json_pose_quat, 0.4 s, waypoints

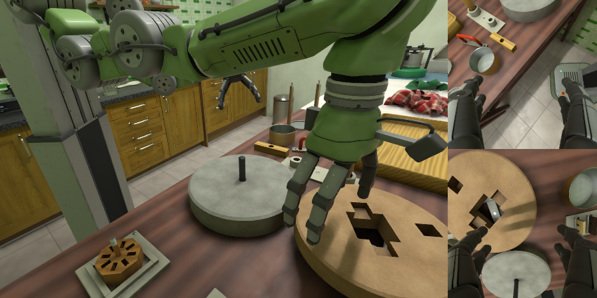R 596 -471 137, 0 0 -100, -77 -64 0, 117, tips 18 -66 147, 18 66 147, -18 66 147, -18 -66 147. L 478 135 127, 14 -54 -83, -99 -1 -16, 126, tips 18 74 147, 18 -74 147, -18 -74 147, -18 74 147. Base. Camera 463 -733 366, -6 89 -45, 100 4 -5
{"right": {"position": [0.596, -0.471, 0.137], "rotation": [0.000, -0.905, 0.426, 0.003], "gripper": 0.117, "thumb": [0.018, -0.066, 0.147], "index": [0.018, 0.066, 0.147], "middle": [-0.018, 0.066, 0.147], "ring": [-0.018, -0.066, 0.147]}, "left": {"position": [0.478, 0.135, 0.127], "rotation": [0.142, 0.666, -0.688, 0.252], "gripper": 0.126, "thumb": [0.018, 0.074, 0.147], "index": [0.018, -0.074, 0.147], "middle": [-0.018, -0.074, 0.147], "ring": [-0.018, 0.074, 0.147]}, "base": [0.000, 0.000, 0.000]}

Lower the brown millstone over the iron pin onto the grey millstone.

{"right": {"position": [0.632, -0.488, 0.088], "rotation": [0.002, -0.899, 0.437, -0.001], "thumb": [0.018, -0.067, 0.147], "index": [0.018, 0.067, 0.147]}, "left": {"position": [0.478, 0.135, 0.128]}}
